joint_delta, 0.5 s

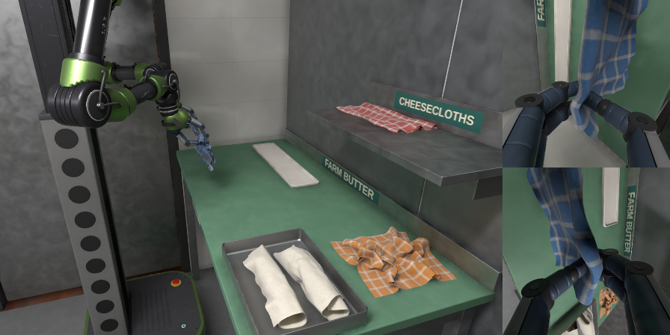R joints -54 -34 130 -5 -93 53, 288 -86 1021, 72 0 -70, 70 1 72, 0, tips 0 -3 144, 12 8 147, -12 9 147. L joints -41 -41 133 -4 -88 41, 288 138 1022, 72 -1 -69, -69 0 -72, 0, tips 0 5 142, 12 -9 145, -12 -8 145. Torso joints 818. Base. Camera 101 -1209 1393, 28 88 -39, 95 -31 -1

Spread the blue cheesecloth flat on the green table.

R508495502502505492500t500519489i500482491m500482492 L491504499498495509500t500488493i500513494m500511495 B499560500
